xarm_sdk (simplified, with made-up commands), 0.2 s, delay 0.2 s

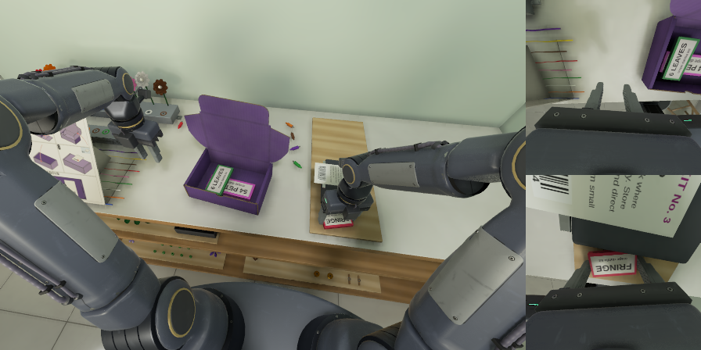R 385 -142 785, 0 0 -100, 28 -96 0, 84. L 428 403 897, 0 0 -100, -9 -100 0, 36. Base. Camera 45 14 1403, 59 10 -80, 17 -98 0
right.set_servo_cartesian([385.2, -142.3, 784.9, -179.7, 0.2, 16.4])
right.set_gripper_position(646)
left.set_servo_cartesian([428.3, 403.0, 896.8, -179.9, 0.1, -5.3])
left.set_gripper_position(279)
base.move(0.0, 0.0, 0.0)

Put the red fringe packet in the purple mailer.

right.set_servo_cartesian([385.4, -141.4, 844.7, -179.8, 0.0, 16.4])
right.set_gripper_position(616)
left.set_servo_cartesian([428.3, 402.9, 896.9, -180.0, 0.1, -5.3])
base.move(0.1, 0.0, 0.0)
